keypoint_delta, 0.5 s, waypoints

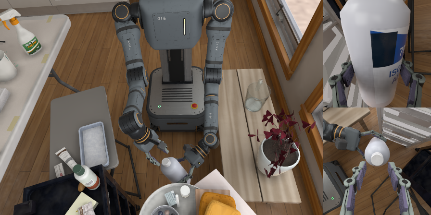R -84 828 355, 34 93 -14, -57 9 -82, 48. L -35 987 325, -76 30 -58, -50 30 81, 79. Camera 1107, -8 81 58, 100 9 0

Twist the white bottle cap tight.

R496488501500500502500500502 L500501501505494490494501509
